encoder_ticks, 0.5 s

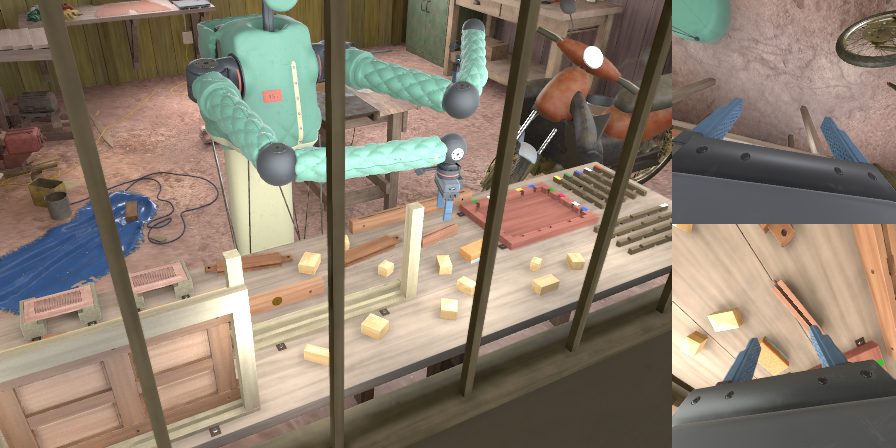R joints 82 4 -88 80 82 -91 11, 774 234 131, -1 -1 -100, -91 42 0, 69. L joints 87 15 79 124 87 101 41, 247 769 283, 0 0 -100, 0 100 0, 110. Torso joints 671. Base. Camera 1906 -812 1038, -73 43 -54, 51 86 0
2984,2095,1051,2962,2979,1017,2175,69,3035,2219,2952,3463,3033,3202,2509,110,671,0,0,2048

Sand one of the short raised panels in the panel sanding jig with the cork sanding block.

2968,1990,1027,2732,2973,1070,1823,69,3034,2219,2953,3465,3034,3202,2509,110,672,0,0,2048
